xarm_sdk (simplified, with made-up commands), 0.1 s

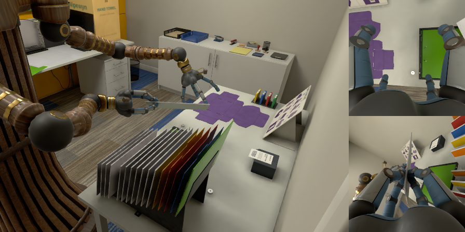R 579 260 345, 80 59 -8, -17 9 -98, 3, tips 0 -11 178, 12 1 177, 2 11 178, -10 -1 177. L 721 611 236, 54 1 -84, 44 -85 28, 195, tips 0 110 179, 110 0 179, 0 -110 179, -110 0 179. Base. Camera 988 -654 896, -27 81 -53, 93 35 6
right.set_servo_cartesian([579.3, 259.6, 344.7, -94.9, 10.0, -54.4])
right.set_gripper_position(11)
right.move_thumb(0.0, -11.0, 178.2)
right.move_index(12.0, 1.1, 177.5)
right.move_middle(1.9, 11.2, 177.6)
right.move_ring(-10.3, -1.0, 177.1)
left.set_servo_cartesian([720.7, 611.1, 236.4, 161.7, -27.7, 36.0])
left.set_gripper_position(850)
left.move_thumb(0.0, 109.5, 178.9)
left.move_index(109.8, 0.0, 178.8)
left.move_middle(0.0, -109.8, 178.8)
left.move_ring(-109.8, 0.0, 178.8)
base.move(0.0, 0.0, 0.0)

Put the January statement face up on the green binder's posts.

right.set_servo_cartesian([573.4, 292.1, 299.2, -92.8, 16.1, -61.0])
right.set_gripper_position(0)
right.move_thumb(2.0, 13.0, 161.2)
right.move_index(-20.0, -7.9, 153.5)
right.move_middle(-5.0, -19.8, 155.5)
right.move_ring(18.8, 4.9, 155.9)
left.set_servo_cartesian([720.7, 610.8, 236.5, 161.6, -27.8, 36.0])
left.move_thumb(0.0, 109.8, 178.8)
left.move_index(109.9, 0.0, 178.8)
left.move_middle(0.0, -109.9, 178.8)
left.move_ring(-109.9, 0.0, 178.8)
base.move(-0.1, -0.1, 0.0)
